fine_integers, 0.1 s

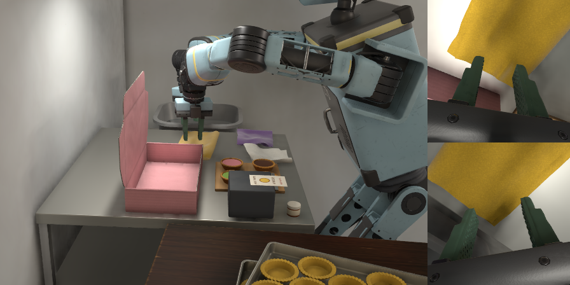R 548 -166 63, -10 7 -99, 64 77 0, 51. L 530 11 65, 1 -5 -100, -98 -22 0, 35. Base. Camera 458 1451 580, 0 -94 -35, -100 -1 3
54819,-16601,6279,-10317,-28449,-563,5083,52963,1124,6512,24231,-19447,705,3502,0,0,0

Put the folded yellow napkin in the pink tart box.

55079,-16173,6277,-9451,-28625,-542,5083,52156,671,6452,25045,-18313,843,3707,2,1,0
